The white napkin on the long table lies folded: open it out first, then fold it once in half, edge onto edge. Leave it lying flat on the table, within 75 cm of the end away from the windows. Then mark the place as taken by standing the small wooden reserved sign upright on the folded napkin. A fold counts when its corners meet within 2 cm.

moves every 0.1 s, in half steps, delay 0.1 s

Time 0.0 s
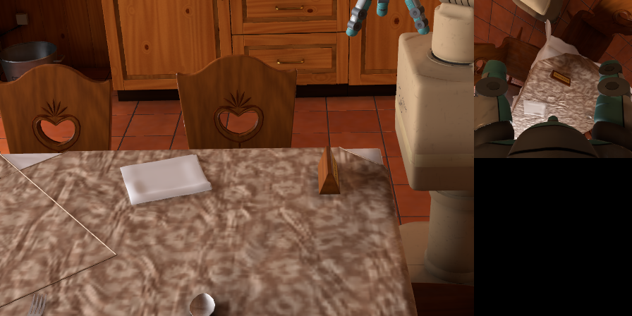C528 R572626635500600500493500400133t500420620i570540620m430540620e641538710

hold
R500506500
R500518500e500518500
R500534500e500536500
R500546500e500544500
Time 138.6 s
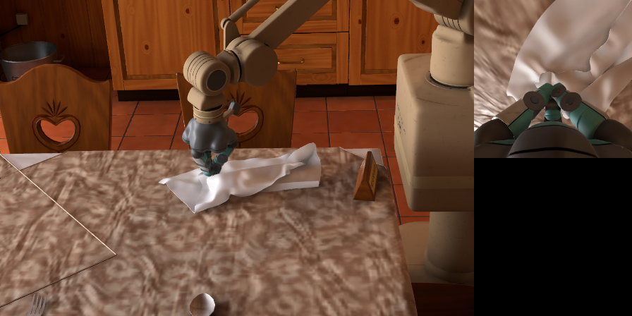C528 R479691609496600508547509412000t500491619i508504619m494504618e565600658

R487472506m526485466
R489472506m526485466
R492482503m526485466
Rm526485466
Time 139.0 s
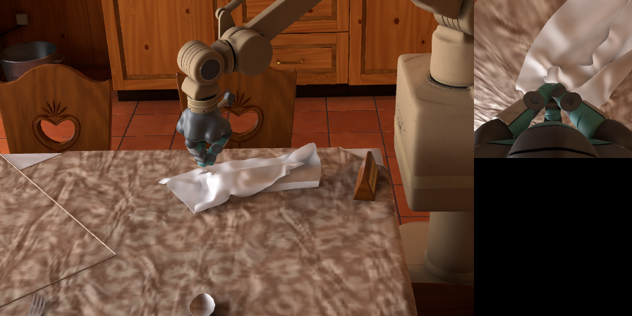C528 R476686610497600508547509412000t500491619i508504619m494504618e565599659

Rm526485466
Rm526485466
R503496501500502500500t500521481i478487475m524486470
R503488501498510501500t500515487i483490483m518489479
R504478501496518501500t500504496i494497495m506497494
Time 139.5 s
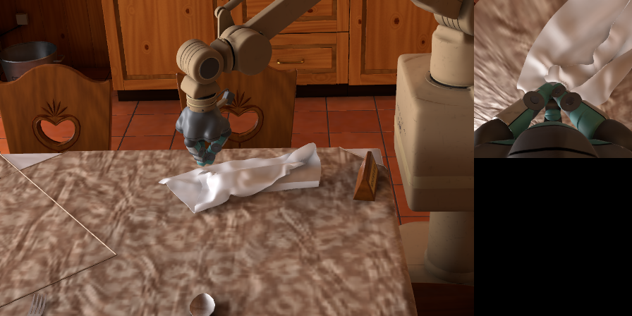C528 R476686610497600508545509411000t500491619i508504619m494504618e565598660

R509470501496526499500t500492501i506503503m494504504
R515468501497530499500i505503502m495503502
R522470501496530499500t500493501i507504503m494504503
R527474499496532499500
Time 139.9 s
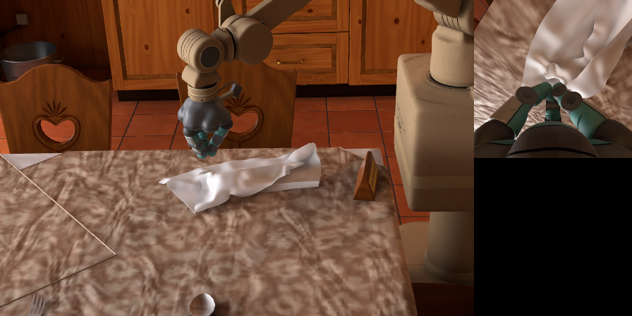C528 R479679610498600506527506404005t500485619i509505620m489506620e568593661

R532478500496532499500t500495500i508505503m494503502
R536482501496532499500t500493500i512507501m490505499
R536484501496532499500t500490500i514508500m490506498
R534488501496530499500i513507499
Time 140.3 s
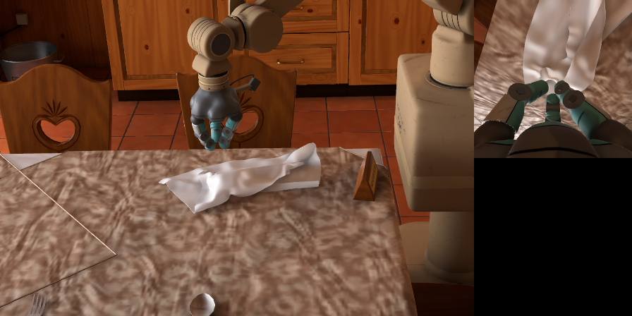C528 R485676610499600503507503400016t500480620i514508622m484509622e571588663

R532492500496526499500i508505498
R526494502497522499500i504502499
R515496501499514498500
hold
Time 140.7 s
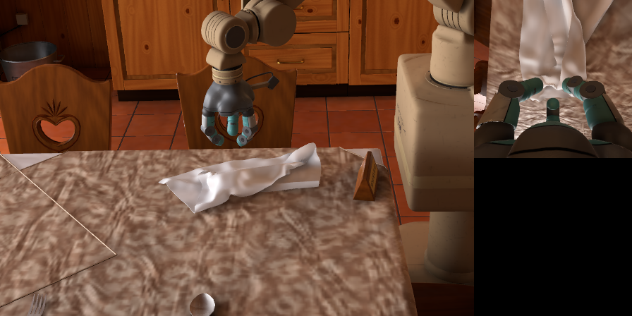C528 R492674610500600501485501401035t500472620i524514620m476514620e576582665

Rt500501500m501500500
hold
R500500500498498501500t500501500m500500499
R491500503491492499500t500499500
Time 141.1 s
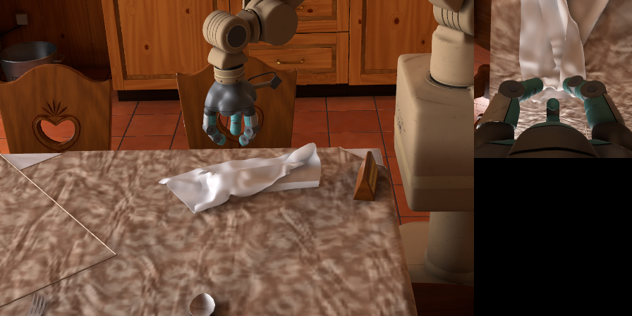C528 R492674610500600500484501401034t500473620i524514620m476514620e576582665

R482502508484484497500i501501500m499501500
R475504513480480496500
R472504511475476496500t500498500m498501501
R468506513473474496500i501501500
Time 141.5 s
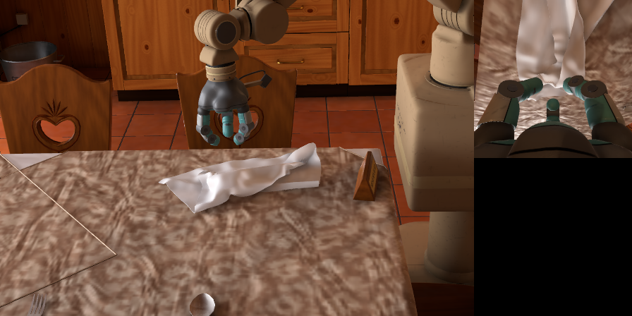C528 R488674612504599489496489401036t500472620i525514620m476514619e574583667

R468510513473474494500
R470514512473476494500t500499500i502501500m498501500
R472518511473474496500t500499500
R474520511473474496500t500498500
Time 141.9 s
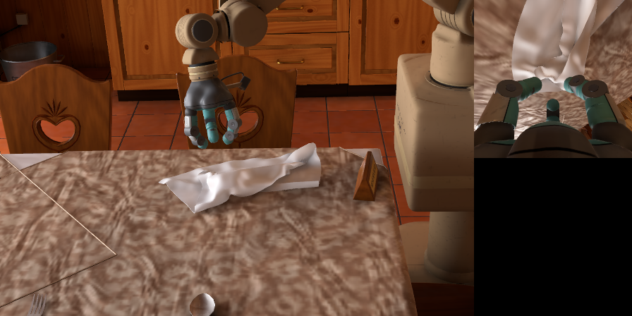C528 R481677614512595470514469406039t500470620i526515620m474515620e567588671

R478524510473474494500t500499500
R480528509473474494500
R484530508473474494500
R489528504475476496500
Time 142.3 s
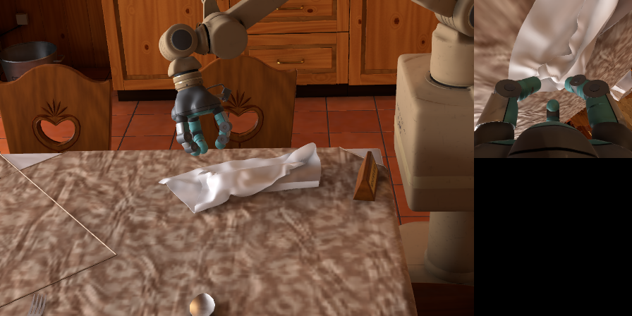C528 R476683616524585454532448421041t500469620i527516620m473516620e557600675

R494526502478478497500
R498524501482482496500
R499520503486486496500
R499516503
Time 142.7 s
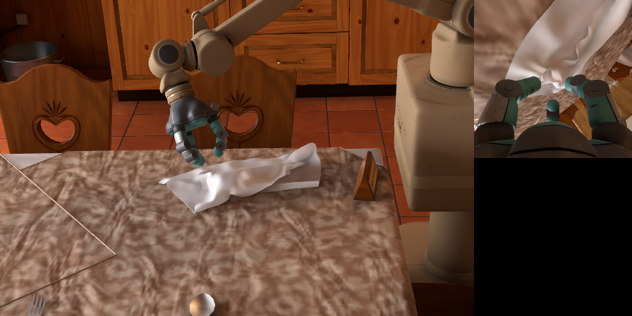C528 R475688616533578447540438433042t500469620i527516620m473516620e553607675

R500516500497498499500
R502516499
R502516499
R504510494
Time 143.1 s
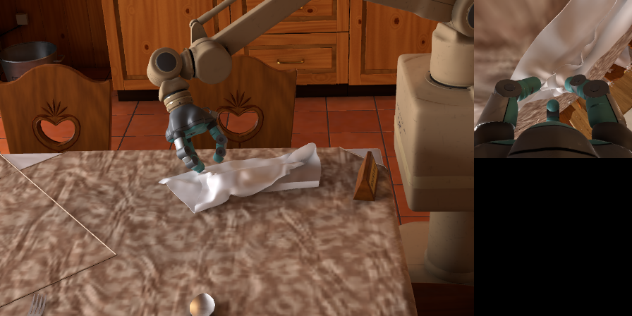C528 R475692616535577446540436435042t500469620i527516620m473516620e551611676

R506502487
R510498486
R510498486
hold
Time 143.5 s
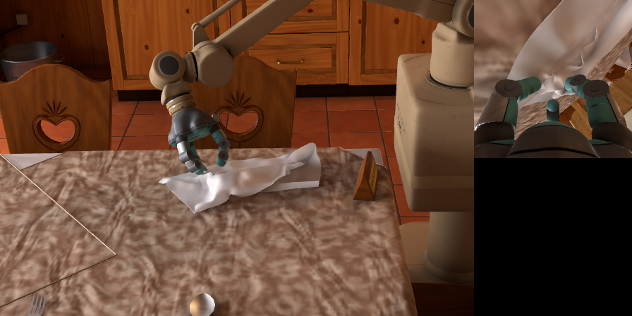C528 R477693613534577446540436435042t500469620i527516620m473516620e552611674

hold
hold
R503500497t500502500i498499500m502499500
R504502494t500503499i496498498m504498498
R504504494t500510495i487492492m513493492
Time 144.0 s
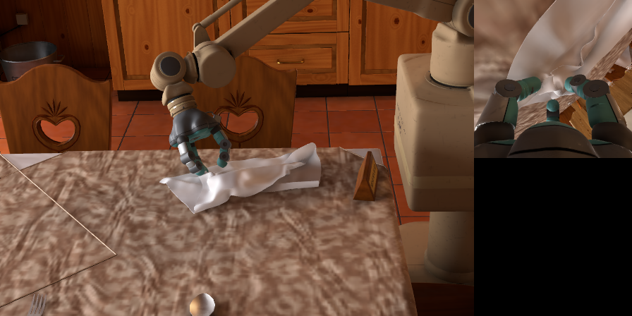C528 R477693612534577446540436435040t500470620i526515620m474515620e552611674

R503504497t500503500i498499500m502499500
R501502497t500500501i500500501m500500501
Rt500506497i492496496m508496496
Rt500499501i502501502m498501502
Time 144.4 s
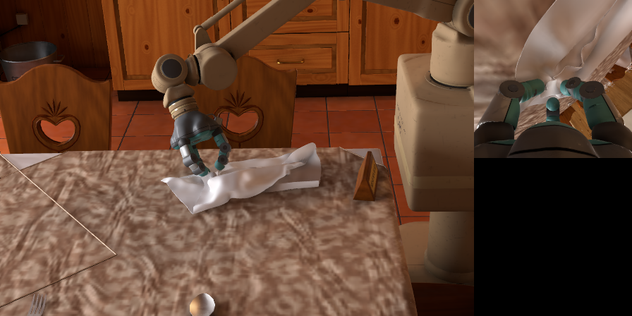C528 R478694612535577446540436435030t500474619i521512618m479512618e552611673

Rt500501500i499500500m500500501
Rt500505498i493496496m506496496
Rt500499501i502501501m498501501
Rt500503499i496498498m505497498
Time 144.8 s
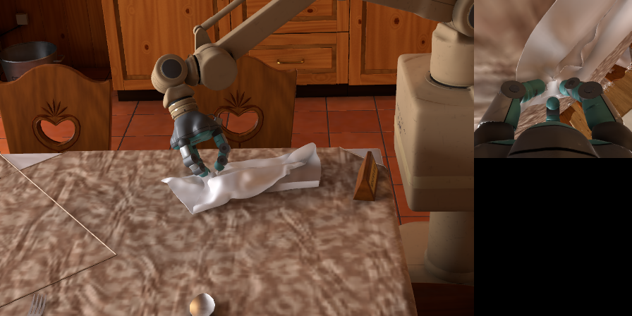C528 R478694612535577446540436435023t500477618i518511617m481511617e552611673

Rt500501500m502499500
Rt500498502i504503503m496502503
R502494499
R504488494
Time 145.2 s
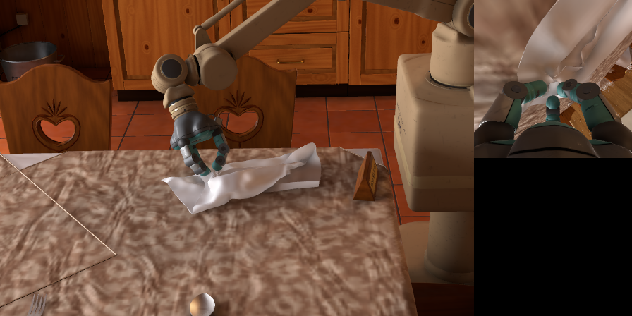C528 R478694612535577446540436435022t500477619i518510617m482510618e552611673

R506484492
R506484492t500499500
R504488494
hold
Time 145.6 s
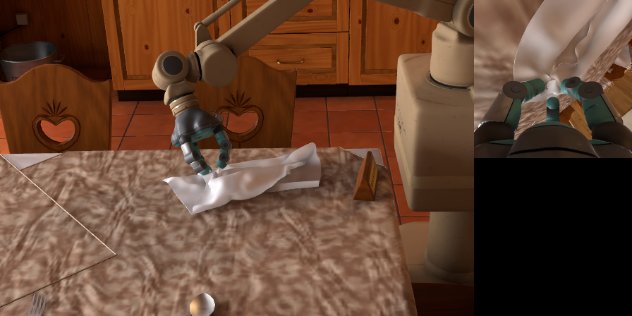C528 R478691610535577446540436435028t500475620i521512619m479512620e553609673

hold
hold
hold
hold
